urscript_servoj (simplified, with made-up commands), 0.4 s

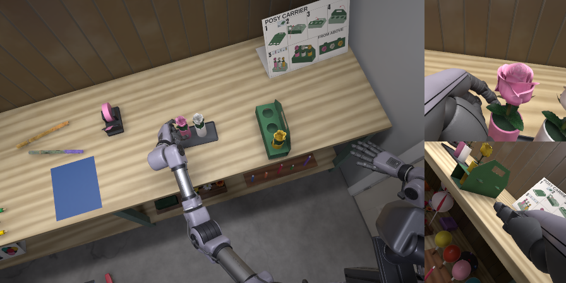R joints 2 23 126 49 -76 -22, 474 -237 854, 20 17 -97, 72 65 26, 28, tips 56 104 74, 30 140 101, 5 153 102, -20 144 98, -44 120 89. L joints 40 33 61 50 -57 27, 691 502 888, 35 -56 -75, -85 -53 0, 35, tips 15 -12 124, 24 -81 126, 5 -44 74, -11 -40 66, -27 -38 59. Torso joints 375. Base. Camera 167 311 2144, 34 5 -94, -7 -99 -8
right: servoj([0.0283, 0.4063, 2.1992, 0.8579, -1.3253, -0.3828])
right: rq_move(182)
right: set_thumb([0.056, 0.104, 0.074])
right: set_index([0.030, 0.140, 0.101])
right: set_middle([0.005, 0.153, 0.102])
right: set_ring([-0.020, 0.144, 0.098])
right: set_little([-0.044, 0.120, 0.089])
left: servoj([0.6942, 0.5839, 1.0724, 0.8743, -0.9875, 0.4645])
left: rq_move(161)
left: set_thumb([0.015, -0.012, 0.124])
left: set_index([0.024, -0.081, 0.126])
left: set_middle([0.005, -0.044, 0.074])
left: set_ring([-0.011, -0.040, 0.066])
left: set_little([-0.027, -0.038, 0.059])
set_torso([0.375])
set_base([0.000, 0.000, 0.0000])

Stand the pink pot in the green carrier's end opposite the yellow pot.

right: set_index([0.030, 0.143, 0.097])
right: set_ring([-0.020, 0.145, 0.097])
right: set_little([-0.044, 0.122, 0.086])
left: servoj([0.6991, 0.5721, 1.0677, 0.8609, -0.9842, 0.4671])
left: set_index([0.023, -0.081, 0.126])
left: set_ring([-0.012, -0.040, 0.066])
set_base([0.000, 0.000, -0.0001])
